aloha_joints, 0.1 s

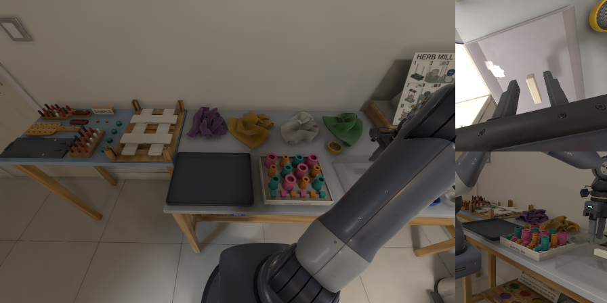R joints 48 43 69 1 69 -138, 417 -389 920, 0 1 -100, 100 0 0, 40. Torso joints 451. Base. Head 0 50. Camera 18 152 1473, 64 0 -77, 0 -100 0
[0.832, 0.747, 1.196, 0.009, 1.201, -2.406, 0.36, 0.451, 0.000, 0.000, 0.000, -0.001, 0.877]

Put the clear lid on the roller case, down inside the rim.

[0.868, 0.824, 1.071, 0.006, 1.251, -2.497, 0.36, 0.451, 0.000, 0.000, 0.000, 0.000, 0.877]
